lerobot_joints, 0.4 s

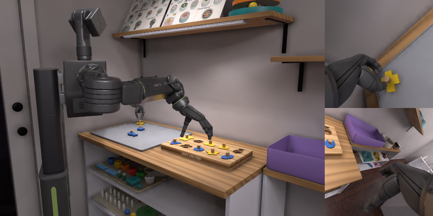R joints 113 97 -116 135 50 -77 74, 402 -398 218, 0 1 -100, 85 -52 0, 81, tips 13 -10 103, 18 89 104, 3 90 105, -11 90 102, -24 88 86. L joints 49 77 -73 53 100 -29 -4, 470 678 69, 0 0 -100, -91 -42 0, 28, tips 12 -19 104, 20 -60 105, 6 -60 105, -8 -33 56, -18 -33 50. Torso joints 817. Base. Camera -11 -1197 480, 33 93 -18, 94 -34 -1
{"right_j1.pos": 112.9, "right_j2.pos": 97.1, "right_j3.pos": -116.3, "right_j4.pos": 134.7, "right_j5.pos": 50.4, "right_j6.pos": -77.3, "right_j7.pos": 74.1, "right_grip.pos": 100, "right_thumb_x.pos": 12.6, "right_thumb_y.pos": -10.4, "right_thumb_z.pos": 103.3, "right_index_x.pos": 17.7, "right_index_y.pos": 89.0, "right_index_z.pos": 104.3, "right_middle_x.pos": 3.3, "right_middle_y.pos": 89.6, "right_middle_z.pos": 105.3, "right_ring_x.pos": -10.5, "right_ring_y.pos": 89.9, "right_ring_z.pos": 102.2, "right_little_x.pos": -23.7, "right_little_y.pos": 87.8, "right_little_z.pos": 85.8, "left_j1.pos": 48.7, "left_j2.pos": 77.1, "left_j3.pos": -72.7, "left_j4.pos": 53.5, "left_j5.pos": 100.0, "left_j6.pos": -29.3, "left_j7.pos": -4.0, "left_grip.pos": 35, "left_thumb_x.pos": 12.2, "left_thumb_y.pos": -19.0, "left_thumb_z.pos": 103.9, "left_index_x.pos": 20.1, "left_index_y.pos": -59.8, "left_index_z.pos": 104.9, "left_middle_x.pos": 5.6, "left_middle_y.pos": -60.1, "left_middle_z.pos": 105.5, "left_ring_x.pos": -8.4, "left_ring_y.pos": -33.4, "left_ring_z.pos": 55.7, "left_little_x.pos": -17.6, "left_little_y.pos": -32.8, "left_little_z.pos": 50.0, "t1.pos": 816.7, "forward.pos": 0.0, "left.pos": 0.0, "turn_left.pos": 0.0}

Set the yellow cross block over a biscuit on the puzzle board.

{"right_j1.pos": 112.8, "right_j2.pos": 97.2, "right_j3.pos": -116.3, "right_j4.pos": 134.8, "right_j5.pos": 50.3, "right_j6.pos": -77.2, "right_j7.pos": 74.1, "right_grip.pos": 100, "right_thumb_x.pos": 12.5, "right_thumb_y.pos": -10.3, "right_thumb_z.pos": 103.3, "right_index_x.pos": 17.8, "right_index_y.pos": 89.0, "right_index_z.pos": 104.3, "right_middle_x.pos": 3.3, "right_middle_y.pos": 89.6, "right_middle_z.pos": 105.3, "right_ring_x.pos": -10.6, "right_ring_y.pos": 89.9, "right_ring_z.pos": 102.2, "right_little_x.pos": -23.7, "right_little_y.pos": 87.8, "right_little_z.pos": 85.8, "left_j1.pos": 47.3, "left_j2.pos": 75.2, "left_j3.pos": -72.0, "left_j4.pos": 50.2, "left_j5.pos": 102.3, "left_j6.pos": -28.4, "left_j7.pos": -7.1, "left_grip.pos": 36, "left_thumb_x.pos": 12.4, "left_thumb_y.pos": -19.6, "left_thumb_z.pos": 103.9, "left_index_x.pos": 20.0, "left_index_y.pos": -59.9, "left_index_z.pos": 104.9, "left_middle_x.pos": 5.6, "left_middle_y.pos": -60.0, "left_middle_z.pos": 105.5, "left_ring_x.pos": -8.5, "left_ring_y.pos": -33.4, "left_ring_z.pos": 55.7, "left_little_x.pos": -17.3, "left_little_y.pos": -32.9, "left_little_z.pos": 50.0, "t1.pos": 817.5, "forward.pos": 0.0, "left.pos": -0.1, "turn_left.pos": 0.0}
